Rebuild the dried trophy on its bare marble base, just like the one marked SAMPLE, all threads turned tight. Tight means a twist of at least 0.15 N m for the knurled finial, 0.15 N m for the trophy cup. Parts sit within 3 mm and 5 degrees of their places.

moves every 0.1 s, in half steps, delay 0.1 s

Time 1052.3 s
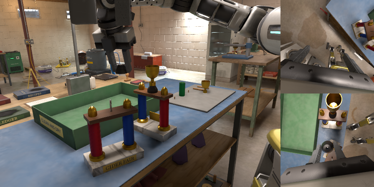C518 R478535406514594532592500461039e527479432 L485500311500600500520500598110e529471260

R466538418500496500500
R477538445
R487530474499498502500
hold
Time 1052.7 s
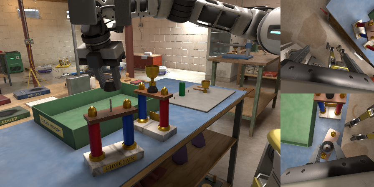C518 R472543392513594532593500463039e524487417 L485501311500600500520500598110e529471260

R500502500
hold
hold
R499516502
R499532502
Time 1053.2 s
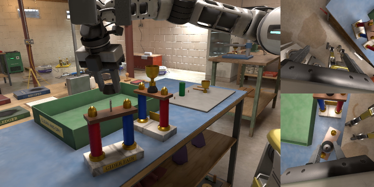C518 R472544392513594531593500463039e523488417 L485500311500600500520500598110e529472260

R500534500
R502524501
R502512501
hold
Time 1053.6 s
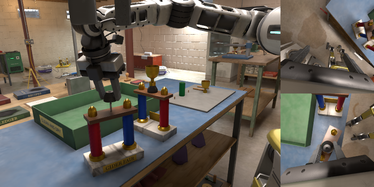C518 R472550393513594532593500463039e523490418 L485501311500600500520500598110e529472260

hold
R500520500
R499538502
R499538502
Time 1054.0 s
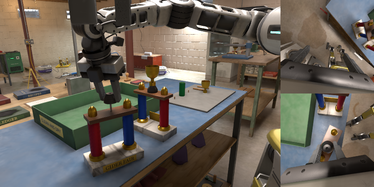C518 R472552393513594531593500463039e523491418 L485500311500600500520500598110e529472260

R500526500
R500514500502500501500
hold
hold
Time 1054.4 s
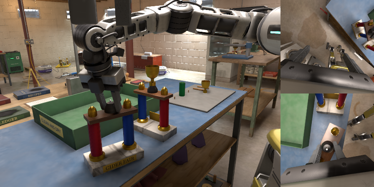C518 R472558393512594532593500463039e522494418 L485500311500600500520500598110e529472260

hold
R500500500500500500513
hold
hold
hold
